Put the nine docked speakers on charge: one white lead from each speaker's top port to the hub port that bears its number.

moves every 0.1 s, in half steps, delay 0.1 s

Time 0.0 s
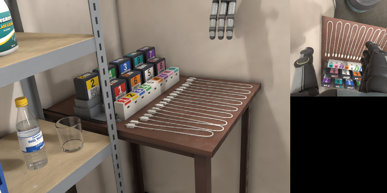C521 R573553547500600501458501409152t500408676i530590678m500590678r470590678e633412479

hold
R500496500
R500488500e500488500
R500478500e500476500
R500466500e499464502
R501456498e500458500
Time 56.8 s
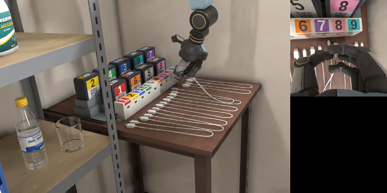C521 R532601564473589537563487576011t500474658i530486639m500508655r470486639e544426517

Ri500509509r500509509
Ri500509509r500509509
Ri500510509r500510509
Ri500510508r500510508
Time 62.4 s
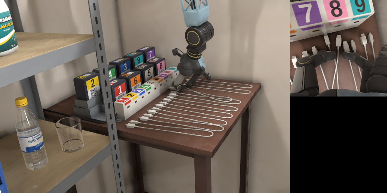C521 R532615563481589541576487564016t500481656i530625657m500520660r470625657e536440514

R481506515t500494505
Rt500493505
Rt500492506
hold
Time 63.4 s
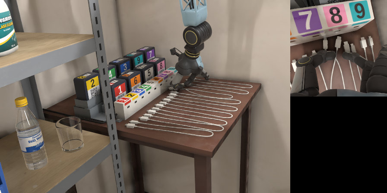C521 R531615565481589540576487564017t500480657i530625657m500520660r470625657e537440515

R492504503t500488507
R492498503
R486494506t500488507
R476496513
R475504514
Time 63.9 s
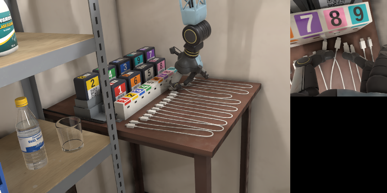C521 R529614566481589541576487564023t500474661i530625657m500520660r470625657e537439515

R481512511t500494503
R487516509t500495503
Rt500496503
R493516505
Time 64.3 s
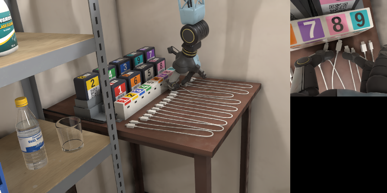C521 R528614567479589540575488565021t500475659i530625657m500520660r470625657e538439515

Rt500495504
Rt500496504
hold
Rt500496504
Rt500496504
hold
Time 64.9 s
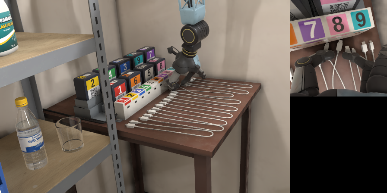C521 R527614567479589540575489565020t500477658i530625657m500520660r470625657e539439516

Rt500496504
R497508505t500497504
R499502502
R500492500
R499482497503500495500t500498502
R499472493505496489500
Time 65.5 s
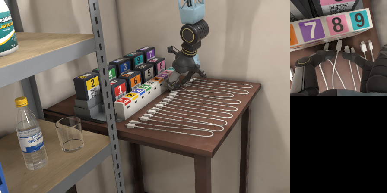C521 R528612567480589540575487565022t500475661i530625657m500520660r470625657e537438514

R498466486508492479500t500502497
R495468479512490472500t500503497
R492474476512488468500t500503497e399504380
R490478470506486465500e412506385
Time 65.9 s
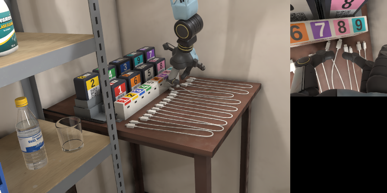C521 R527606563492589545567472568020t500477659i530625657m500520660r470625657e522435497

R489478468499486466500
R487478464491486469500
R487480462483488471500
R489482468472490479500
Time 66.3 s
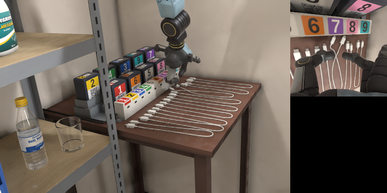C521 R525602556506591541553462576019t500477658i530625657m500520660r470625657e513433483

R491486473465492489500
R495486479461492494500
R492486480459492497500
R492486480459492502500
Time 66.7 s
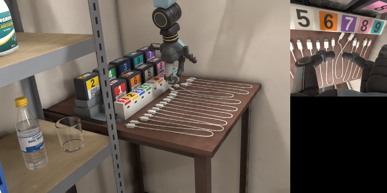C521 R524599550511598518546479586019t500477658i530625657m500520660r470625657e526424499

R494488486461492507500e608482605
R497490487460492509500
R495490488460492509500
R495490488460492509500
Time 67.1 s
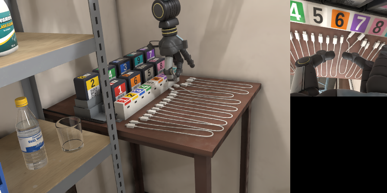C521 R522597546507600493541504591019t500478658i530625657m500520660r470625657e545422517

R494492486462492510500
R492494476466492510500
R488500465472494506500
R491520469482498504500
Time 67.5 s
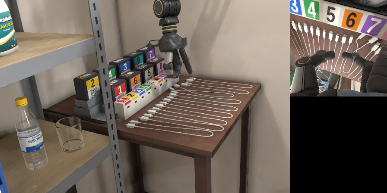C521 R521596541503596471536526590019t500478658i530625657m500520660r470625657e558427527

R494540481
R501542494
R498532499
R500520500502500501500
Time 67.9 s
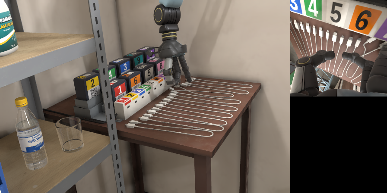C521 R520604539502595467535530589019t500478658i530625657m500520660r470625657e558435529

R501516498
Ri500502498
R503506499
R512504495498496499500
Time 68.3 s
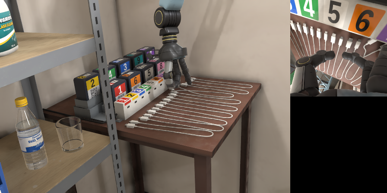C521 R520605539502595469535528589019t500478658i530626656m500520660r470625657e557436529

R525502490497488501500
R543502486496478500500
R555502485496468500500i500501499
R562502484496464498500
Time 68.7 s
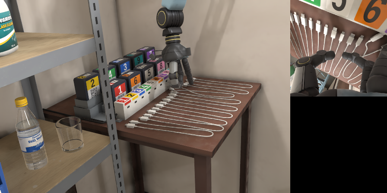C521 R527606537506595470522528593019t500478658i530628654m500520660r470625657e559434529

R561502486498464499500e514494507
R561500490498464499500
R560500492496462498500i500498501
R558500495496462498500
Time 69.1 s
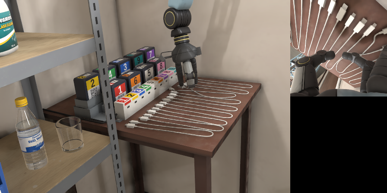C521 R539606535514595472497528596019t500478658i530628654m500520660r470625657e561431530

R554502495498466499500i500498501
R535502497498478499500i500497502
R516500499i500497502
R503492499i500499500
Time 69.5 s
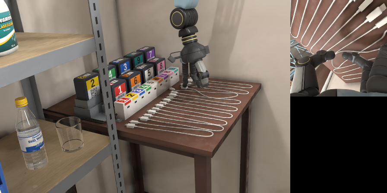C521 R547605535518595476481528594019t500478658i530624658m500520660r470625657e561430530

R500486500i500499499
R499478502505506498500i500502497
R499474506515510501500
R497476510523516503500i500503497
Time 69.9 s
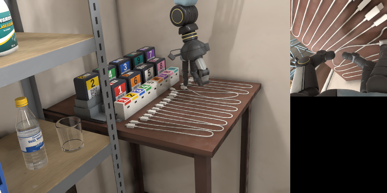C521 R547602535518596478484525595019t500478658i530622658m500520660r470625657e561427529

R497484514530518504500i500502499
R499490520534520504500i500501500
R496492521536520504500i500499501
R496494522534520508500i500500501
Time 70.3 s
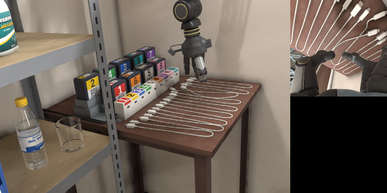C521 R546599539513599496496505600019t500478658i530625656m500520660r470625657e552419520

R496494525532520512500
R497496528531522513500
R497496528530522515500
R496498527528522521500
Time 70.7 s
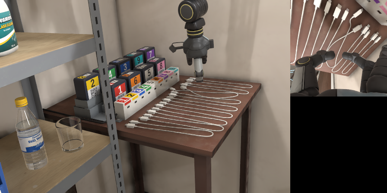C521 R545598545505598518514482597019t500478658i530625657m500520660r470625657e538418509

R496498530523522525500
R500498531517522529500
R498500530513522531500
R497502528509524531500e569506559
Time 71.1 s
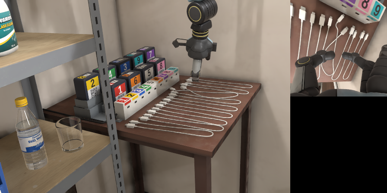C521 R544598550493595530530474592019t500478658i530625657m500520660r470625657e540418511

R496506527502524532500e583510566
R496512522499524533500e599518574
R497520519497522532500e604530574
R499530511498518526500e578540559
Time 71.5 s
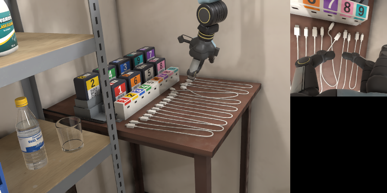C521 R543599555478591534550480584019t500478658i530625657m500520660r470625657e555420523

R497534505498510517500
R496526500498504508500
hold
hold
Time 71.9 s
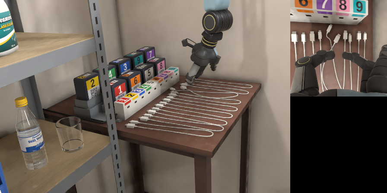C521 R542605557471589535558487581019t500478658i530625657m500520660r470625657e566427531

hold
hold
R494506499500514500500
R485514499500530500500
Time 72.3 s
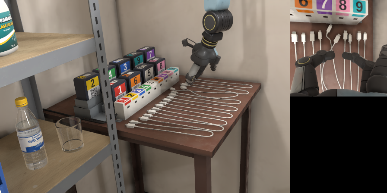C521 R542605557472589536560487579019t500478658i530625657m500520660r470625657e565428531

R477518497500538500500
R476516499501538498500
R480516499501538498500
R480518499501536498500
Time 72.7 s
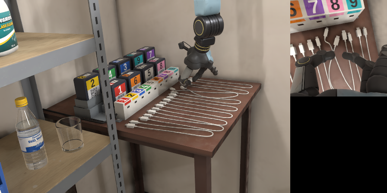C521 R538608557482589541579487561019t500478658i530625657m500520660r470625657e553431525

R480522499501528498500
R481522502501520498500
R489522504500512500500
R496518503
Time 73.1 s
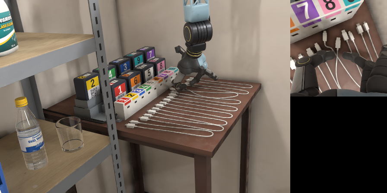C521 R535613557489589544587487547019t500478658i530625657m500520660r470625657e545436521

R497512505
R495504511
R491502513
R493504514
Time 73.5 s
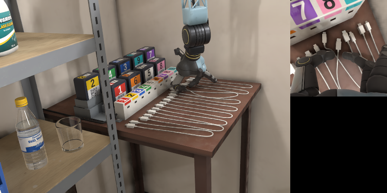C521 R534614559489589544587488547019t500478658i530625657m500520660r470625657e545438521

R496506509
R499508502
Rt500499501
R500506500
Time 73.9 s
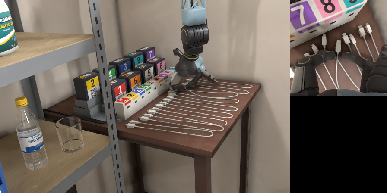C521 R533615560489589544587488547018t500479656i530625657m500520660r470625657e545438521

Rt500498502
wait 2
R500504500t500497503
R497502501
R495504502
R492506503t500496503
Rt500496504
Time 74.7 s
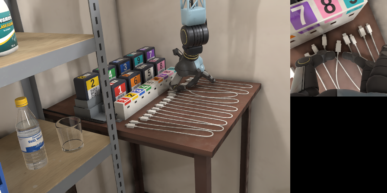C521 R533615560489589543587488547018t500479657i530625657m500520660r470625657e545438521

hold
Rt500495505
R497504501503500499500t500494505
hold
Rt500493505
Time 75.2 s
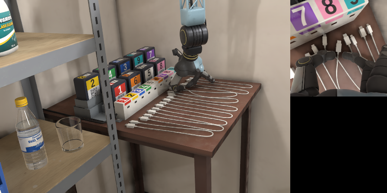C521 R532615560489589544587487547017t500480657i530625657m500520660r470625657e544439520

hold
hold
Rt500492505
R496506503
R496506504
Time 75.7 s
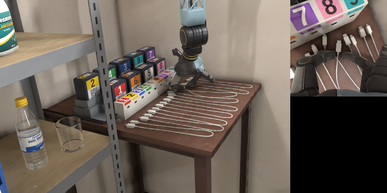C521 R532615560489589544587487547018t500479657i530625657m500520660r470625657e544438520

R495506506
Rt500492505
Rt500492506
hold
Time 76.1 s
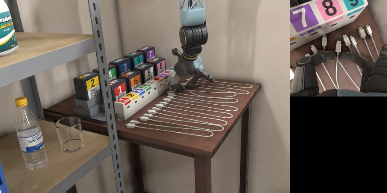C521 R532615561489589544587487547018t500479657i530625657m500520660r470625657e544438520

Rt500491506
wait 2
R495504502
R495500502
R493500501
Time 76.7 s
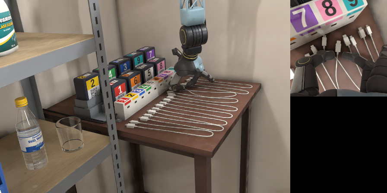C521 R532614561489589544587487547019t500477658i530625657m500520660r470625657e544438520

R494504499
R496508500
R496510498t500494503
R496510498
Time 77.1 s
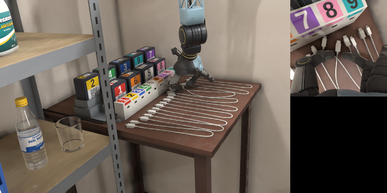C521 R532614561489589544587487547021t500476659i530625657m500520660r470625657e544438520

hold
Rt500494503
R498508499
Rt500495503
hold
Rt500495504
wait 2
R497506496t500495504
R495506493
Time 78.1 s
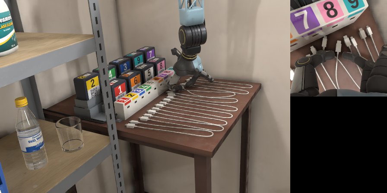C521 R531614561489589544587487547020t500477658i530625657m500520660r470625657e543438520

R493506487t500495504
R490506484
R489506481
R489504481
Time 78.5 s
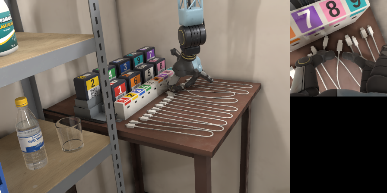C521 R530614559489589544587487547019t500478658i530625657m500520660r470625657e542438519

R492502485
R496498491
R499492497
R502488501t500495502
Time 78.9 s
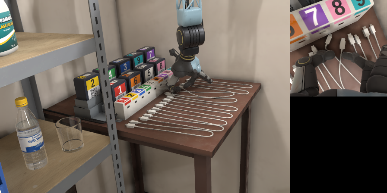C521 R529614558489589544587487547020t500477659i530625657m500520660r470625657e541438518

R505488507t500498500
R510492512t500503497
R511498514t500504497
R511502514t500504497
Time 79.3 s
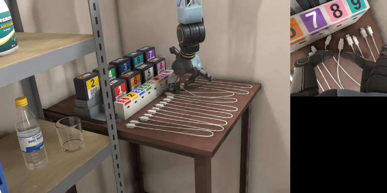C521 R530612559490589544587487547023t500474660i530625657m500520660r470625657e542436519

hold
hold
Rt500501500
hold
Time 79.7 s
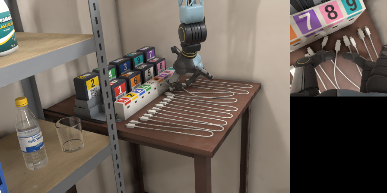C521 R531612560490589544587487547020t500477658i530625657m500520660r470625657e543436519

hold
R496502503496506504500
R492506507490512506500
R491510509490514506500
R493514505493510505500
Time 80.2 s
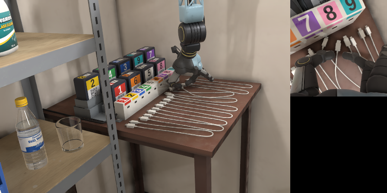C521 R530613561489590541590491543019t500477658i530625657m500520660r470625657e546436521

R496514500496506504500
R499510502
R499506502
hold
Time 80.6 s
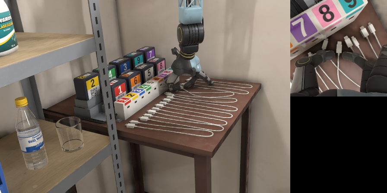C521 R530615562489591539592494540019t500478658i530625657m500520660r470625657e548438523

hold
hold
hold
Rt500503500m500497500
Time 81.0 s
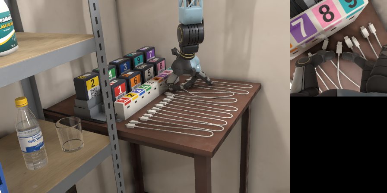C521 R529615562488591539592494540019t500478657i530625657m500520660r470625657e548438523

Rt500504500m500495500
hold
Rt500504500m500495500
Rm500495500
